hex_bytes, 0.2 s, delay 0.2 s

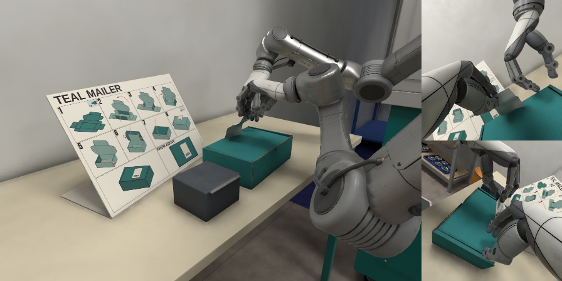R 155 238 858, 5 100 -4, -62 0 -78, 32, tips 15 27 134, 25 75 136, 7 74 136, -11 75 131. L 106 202 752, -45 82 36, 64 57 -51, 0, tips 18 -45 133, 24 -58 135, 6 -59 135, -12 -57 130. Base. Camera 372, 0 36 93, 100 1 0

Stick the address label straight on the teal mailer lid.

80384C82B800800800B248008008008008008008008008008008008007FF8D8836800800800FFF7FE7FC80E800800800800800800800800800800800800
